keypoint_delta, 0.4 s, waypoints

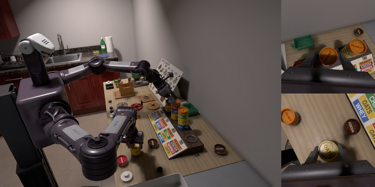R -78 680 725, 6 94 34, 99 -1 -16, 55. L 175 549 963, 63 77 -10, -16 0 -99, 71. Base. Camera 735, -3 45 89, 100 7 0

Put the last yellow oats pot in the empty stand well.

R551455507507501502496502497 L488468513501499500501499500 B500500500
